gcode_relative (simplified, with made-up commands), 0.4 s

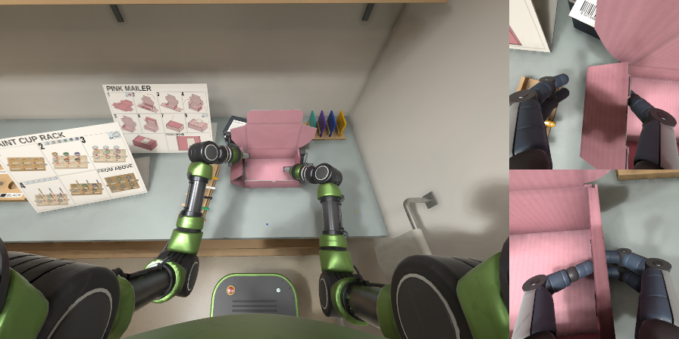R 602 -186 16, 66 -5 -75, 0 -100 7, 5, tips 0 -7 126, 12 14 130, -12 15 129. L 612 88 80, 54 0 -84, 1 -100 1, 72, tips 0 45 145, 12 -44 147, -12 -45 147. Base. Head 0 58. Camera 96 2 801, 53 0 -85, 0 -100 0

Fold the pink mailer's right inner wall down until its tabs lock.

T1 G91 G1 X0.0 Y0.0 Z0.0 A0.0 B0.0 C0.0 S3.7
T1 M100 (thumb) 0.0 -3.1 1.1
T1 M100 (index) 0.0 8.2 3.0
T1 M100 (middle) 0.0 1.2 -0.2
T2 G91 G1 X-0.3 Y-0.3 Z0.2 A0.0 B0.0 C0.0 S72.2
